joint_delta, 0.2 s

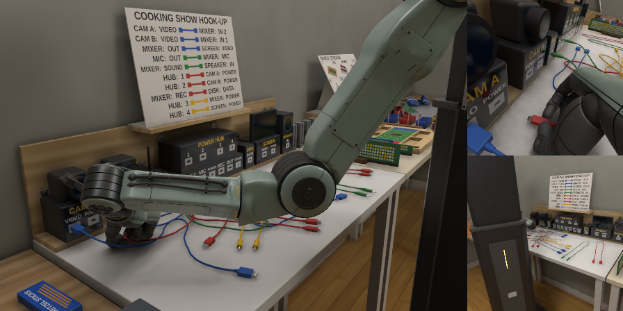R joints 16 26 70 -47 -100 126, 583 -331 2, 23 -37 -90, -78 -62 5, 0, tips 22 41 128, 24 68 131, 8 52 80, -13 49 72. Torso joints 643. Base. Camera 624 500 426, -33 -90 -27, -94 35 -1

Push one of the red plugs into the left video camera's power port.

R497510514499480490500t502514492i503486492m500500497r500501497 B500500500
